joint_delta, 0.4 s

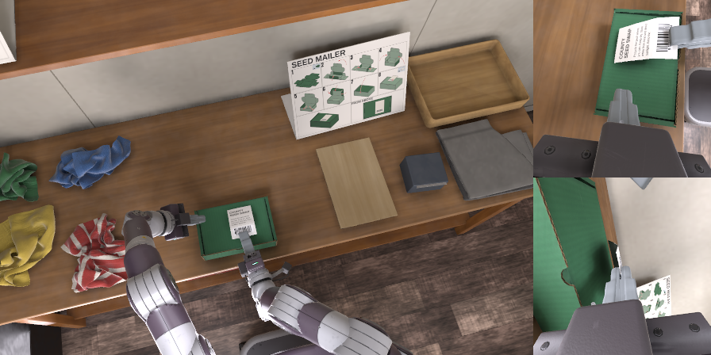R joints -47 38 60 78 41 -78 -93, 491 60 123, 98 11 -14, 14 1 99, 0. L joints 16 50 13 74 -130 -59 36, 564 179 158, 14 -65 -75, -98 3 -20, 0. Torso joints 710. Base. Camera 173 65 1390, 36 -8 -93, -24 -97 0

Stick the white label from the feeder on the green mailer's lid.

R496508497492500497499499 L500500500500500500500500 B500500500
